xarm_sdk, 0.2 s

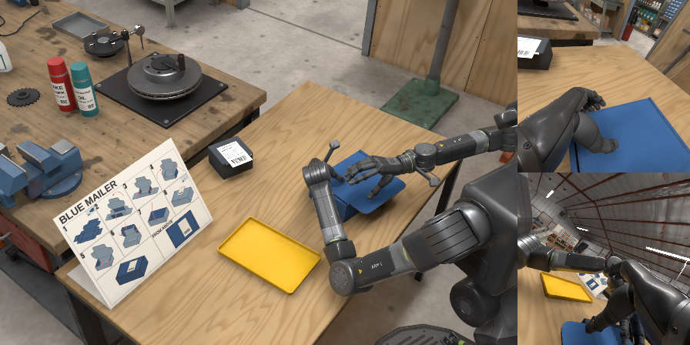R 395 135 958, 15 75 -64, 13 63 77, 96, tips 15 -12 123, 21 106 124, 4 106 125, -12 107 122, -27 102 104. L 553 112 884, -6 -74 -67, -98 -8 17, 70, tips 15 -3 124, 21 -89 126, 4 -89 125, -13 -90 122, -27 -92 108. Base. Camera -438 1005 2093, 63 -39 -68, -52 -85 0
right.set_servo_cartesian([395.4, 134.6, 958.3, 130.0, 0.0, 168.6])
right.set_gripper_position(850)
right.move_thumb(15.0, -12.3, 122.8)
right.move_index(21.3, 105.9, 124.2)
right.move_middle(3.9, 106.0, 125.3)
right.move_ring(-12.5, 106.9, 121.8)
right.move_little(-27.1, 101.5, 103.7)
left.set_servo_cartesian([553.1, 111.8, 883.6, 165.7, -46.1, -75.1])
left.set_gripper_position(624)
left.move_thumb(14.7, -3.4, 124.3)
left.move_index(20.8, -88.9, 125.6)
left.move_middle(3.8, -89.0, 125.0)
left.move_ring(-12.9, -89.5, 121.6)
left.move_little(-27.5, -91.7, 108.4)
base.move(0.0, 0.0, 0.0)

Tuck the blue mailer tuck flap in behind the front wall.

right.set_servo_cartesian([390.4, 132.7, 947.2, 130.0, -0.1, 169.1])
right.move_thumb(15.1, -12.4, 122.8)
right.move_middle(3.9, 106.2, 125.3)
right.move_ring(-12.4, 106.0, 121.6)
right.move_little(-27.8, 104.4, 101.7)
left.set_servo_cartesian([552.9, 111.7, 882.4, 165.6, -46.1, -74.5])
left.set_gripper_position(610)
left.move_thumb(10.7, -5.4, 124.3)
left.move_index(20.7, -88.3, 125.6)
left.move_middle(3.9, -89.2, 125.0)
left.move_little(-27.5, -91.6, 108.7)
